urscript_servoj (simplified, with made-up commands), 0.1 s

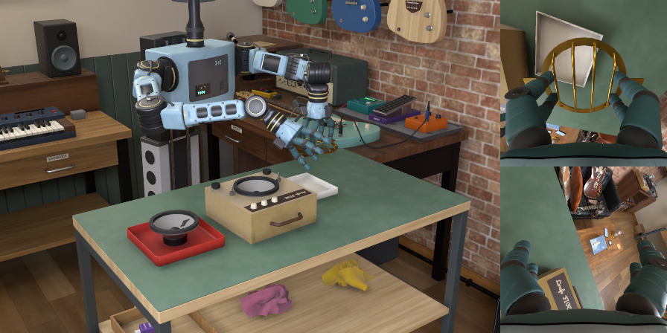R joints 75 42 -70 83 -124 44 -110, 723 -160 196, 77 29 -56, 62 -51 59, 112, tips 19 -78 124, 19 79 123, -19 79 123, -19 -79 123. L joints 87 2 -73 51 -104 101 138, 582 29 159, 0 0 -100, -2 100 0, 79, tips 19 47 132, 19 -47 131, -19 -47 131, -19 48 131. Torso joints 707. Base. Camera 1639 -1469 770, -62 70 -36, 75 66 -1
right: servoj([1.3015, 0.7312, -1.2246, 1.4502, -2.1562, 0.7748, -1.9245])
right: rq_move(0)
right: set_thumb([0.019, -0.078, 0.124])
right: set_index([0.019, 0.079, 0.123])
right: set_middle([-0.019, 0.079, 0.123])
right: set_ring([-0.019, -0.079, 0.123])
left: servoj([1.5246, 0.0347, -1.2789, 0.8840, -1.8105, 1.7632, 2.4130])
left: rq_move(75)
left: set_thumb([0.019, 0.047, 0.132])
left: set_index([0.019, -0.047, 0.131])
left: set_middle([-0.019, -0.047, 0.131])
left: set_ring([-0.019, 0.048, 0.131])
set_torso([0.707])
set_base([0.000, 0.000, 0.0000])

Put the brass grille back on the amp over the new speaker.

right: servoj([1.3002, 0.7317, -1.2246, 1.4505, -2.1565, 0.7734, -1.9239])
right: set_thumb([0.019, -0.079, 0.123])
right: set_middle([-0.019, 0.079, 0.122])
left: servoj([1.5259, 0.0324, -1.2789, 0.8816, -1.8106, 1.7634, 2.4125])
left: rq_move(109)
left: set_thumb([0.019, 0.038, 0.132])
left: set_index([0.019, -0.033, 0.131])
left: set_middle([-0.019, -0.033, 0.131])
left: set_ring([-0.019, 0.033, 0.131])
set_base([0.000, -0.001, -0.0023])
